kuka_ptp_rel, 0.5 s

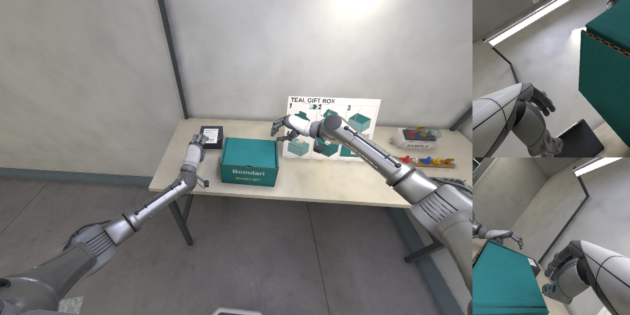R joints 47 41 -42 80 105 -32 -47, 776 -109 1018, 29 50 -82, 42 70 58, 14, tips 16 36 134, 25 65 135, 7 66 135, -12 66 132. L joints 25 29 -39 79 93 33 -57, 790 213 921, 90 -11 -42, -42 6 -91, 53, tips 13 -16 134, 25 -85 135, 7 -85 136, -12 -85 131. Torso joints 838. Base. Head 5 46. Camera 137 7 1538, 69 6 -72, 9 -100 0

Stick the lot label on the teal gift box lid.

R: PTP_REL {A1 -0.01, A2 0.04, A3 -0.03, A4 0.09, A5 -0.04, A6 0.05, A7 0.08}
R: GRIP(14.2)
L: PTP_REL {A1 6.47, A2 -4.35, A3 -3.61, A4 -14.28, A5 -7.48, A6 2.10, A7 11.82}
L: GRIP(34.3)
L: SET_thumb({thumb_x 1.8, thumb_y -7.2, thumb_z 0.0})
L: SET_index({index_x 0.0, index_y 8.5, index_z 0.0})
L: SET_middle({middle_x 0.0, middle_y 8.6, middle_z 0.0})
L: SET_ring({ring_x 0.0, ring_y 8.3, ring_z 0.0})
